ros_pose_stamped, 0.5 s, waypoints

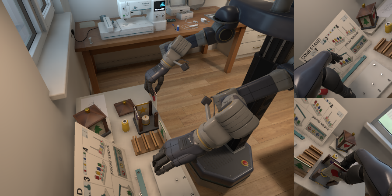R 551 -102 215, 6 -1 -100, 99 -11 6, 0, tips 15 40 124, 24 54 125, 6 54 125, -10 42 56, -22 42 51. L 652 241 231, 0 0 -100, -92 40 0, 96, tips 15 12 123, 21 -106 124, 4 -106 125, -12 -107 122, -28 -104 102. Camera 834 446 728, -31 -68 -67, -90 43 -2
right_pose: {position: {x: 0.5507, y: -0.1019, z: 0.2152}, orientation: {x: 0.743, y: 0.669, z: 0.018, w: 0.022}}
right_gripper: {position: 0.0000}
right_thumb: {thumb_x: 0.0146, thumb_y: 0.0402, thumb_z: 0.1242}
right_index: {index_x: 0.0237, index_y: 0.0537, index_z: 0.1255}
right_middle: {middle_x: 0.0058, middle_y: 0.0538, middle_z: 0.1253}
right_ring: {ring_x: -0.0098, ring_y: 0.0420, ring_z: 0.0561}
right_little: {little_x: -0.0219, little_y: 0.0417, little_z: 0.0508}
left_pose: {position: {x: 0.6519, y: 0.2414, z: 0.2309}, orientation: {x: -0.548, y: 0.836, z: 0.000, w: 0.000}}
left_gripper: {position: 0.0960}
left_thumb: {thumb_x: 0.0151, thumb_y: 0.0120, thumb_z: 0.1231}
left_index: {index_x: 0.0211, index_y: -0.1057, index_z: 0.1242}
left_middle: {middle_x: 0.0040, middle_y: -0.1062, middle_z: 0.1253}
left_ring: {ring_x: -0.0125, ring_y: -0.1069, ring_z: 0.1216}
left_little: {little_x: -0.0281, little_y: -0.1044, little_z: 0.1022}

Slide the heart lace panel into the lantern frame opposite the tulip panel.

right_pose: {position: {x: 0.5511, y: -0.1028, z: 0.1625}, orientation: {x: 0.740, y: 0.671, z: 0.024, w: 0.029}}
right_thumb: {thumb_x: 0.0162, thumb_y: 0.0516, thumb_z: 0.1203}
right_index: {index_x: 0.0226, index_y: 0.0477, index_z: 0.1233}
right_middle: {middle_x: 0.0058, middle_y: 0.0491, middle_z: 0.1230}
right_ring: {ring_x: -0.0099, ring_y: 0.0415, ring_z: 0.0568}
right_little: {little_x: -0.0216, little_y: 0.0417, little_z: 0.0507}
left_pose: {position: {x: 0.6519, y: 0.2413, z: 0.2309}, orientation: {x: -0.548, y: 0.837, z: 0.000, w: 0.001}}
